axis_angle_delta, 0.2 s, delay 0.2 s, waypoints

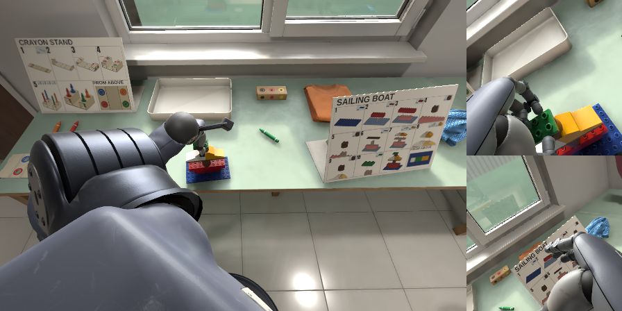R 500 -46 1235, 4 85 -53, 100 -2 3, 96, tips 15 -12 123, 21 106 124, 4 106 125, -13 107 122, -28 104 102. L 314 447 895, 5 -6 -100, -57 -82 2, 19, tips 17 -23 107, 17 -69 107, 6 -45 63, -10 -42 56, -22 -41 51. Base. Head 49 54. Camera 98 55 1455, 38 44 -81, 75 -66 0

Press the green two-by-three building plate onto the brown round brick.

right position: 0.0 0.0 0.0
left position: 0.0 0.0 0.0; rotation: 0.66 -0.05 0.75 0.3; gripper: 2.3; thumb: -0.1 0.2 0.0; index: 0.0 -0.3 0.0; middle: 0.0 0.1 0.6; ring: 0.0 0.1 0.4; little: 0.1 0.3 0.3
base: 0.0 0.0 0.0
head: -0.2 0.0
